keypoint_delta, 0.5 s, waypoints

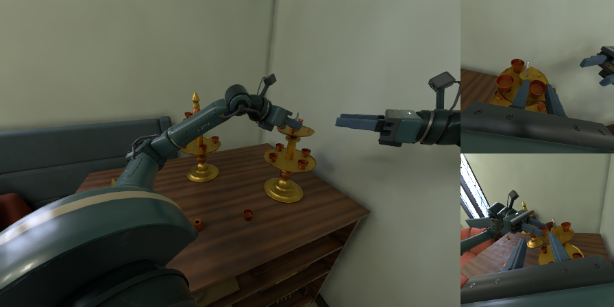R 289 104 386, -75 8 66, 66 0 75, 44. L 200 141 476, 86 39 32, 35 -1 -94, 31. Base. Head 49 27. Camera 445, 0 46 89, 100 0 0

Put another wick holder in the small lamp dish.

L500513500489501529511500471 B500500500
